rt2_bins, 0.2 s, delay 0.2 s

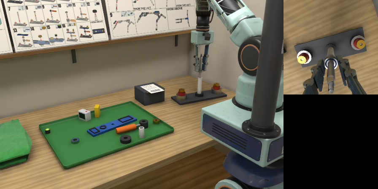R 568 -276 169, 0 0 -100, -19 -98 0, 31. Base. Camera -451 705 568, 79 -49 -36, -53 -85 -2

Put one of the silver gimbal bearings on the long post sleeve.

0 127 128 121 128 128 128 216 128 128 128
